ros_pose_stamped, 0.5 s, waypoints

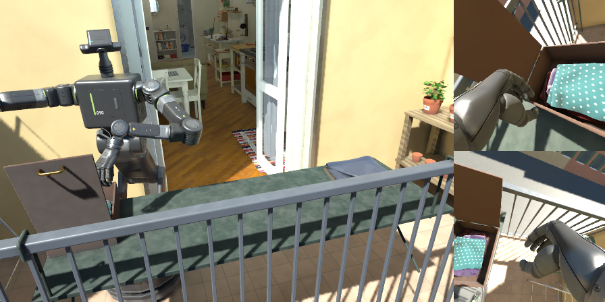R 479 -272 1264, -21 24 -95, 98 0 -21, 27, tips 15 26 124, 21 68 125, 4 68 125, -13 69 122, -28 70 109. L 433 91 977, -1 -1 -100, -91 42 0, 21, tips 15 -29 124, 21 -65 125, 4 -64 125, -12 -65 122, -27 -67 109. Base. Camera 1569 646 1623, -91 -4 -42, -3 100 -4
right_pose: {position: {x: 0.4792, y: -0.2715, z: 1.2635}, orientation: {x: -0.706, y: -0.690, z: -0.009, w: 0.159}}
right_gripper: {position: 0.0269}
right_thumb: {thumb_x: 0.0150, thumb_y: 0.0259, thumb_z: 0.1242}
right_index: {index_x: 0.0213, index_y: 0.0678, index_z: 0.1253}
right_middle: {middle_x: 0.0038, middle_y: 0.0677, middle_z: 0.1254}
right_ring: {ring_x: -0.0126, ring_y: 0.0689, ring_z: 0.1220}
right_little: {little_x: -0.0279, little_y: 0.0701, little_z: 0.1090}
left_pose: {position: {x: 0.4332, y: 0.0913, z: 0.9768}, orientation: {x: 0.537, y: -0.843, z: 0.001, w: 0.004}}
left_gripper: {position: 0.0212}
left_thumb: {thumb_x: 0.0151, thumb_y: -0.0285, thumb_z: 0.1240}
left_index: {index_x: 0.0212, index_y: -0.0649, index_z: 0.1249}
left_middle: {middle_x: 0.0041, middle_y: -0.0645, middle_z: 0.1251}
left_ring: {ring_x: -0.0120, ring_y: -0.0649, ring_z: 0.1219}
left_little: {little_x: -0.0273, little_y: -0.0668, little_z: 0.1095}
base: {forward: 0.0000, left: 0.0000, turn_left: 0.000}

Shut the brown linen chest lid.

right_pose: {position: {x: 0.4749, y: -0.2740, z: 1.2645}, orientation: {x: -0.706, y: -0.691, z: -0.010, w: 0.158}}
right_gripper: {position: 0.0268}
right_thumb: {thumb_x: 0.0152, thumb_y: 0.0258, thumb_z: 0.1242}
right_middle: {middle_x: 0.0038, middle_y: 0.0678, middle_z: 0.1254}
right_little: {little_x: -0.0279, little_y: 0.0703, little_z: 0.1090}
left_pose: {position: {x: 0.4299, y: 0.0893, z: 0.9789}, orientation: {x: 0.537, y: -0.843, z: 0.001, w: 0.003}}
left_gripper: {position: 0.0214}
left_thumb: {thumb_x: 0.0151, thumb_y: -0.0287, thumb_z: 0.1241}
left_index: {index_x: 0.0211, index_y: -0.0657, index_z: 0.1248}
left_middle: {middle_x: 0.0044, middle_y: -0.0645, middle_z: 0.1249}
left_ring: {ring_x: -0.0120, ring_y: -0.0649, ring_z: 0.1218}
left_little: {little_x: -0.0272, little_y: -0.0669, little_z: 0.1095}
base: {forward: 0.0133, left: 0.0089, turn_left: 0.044}
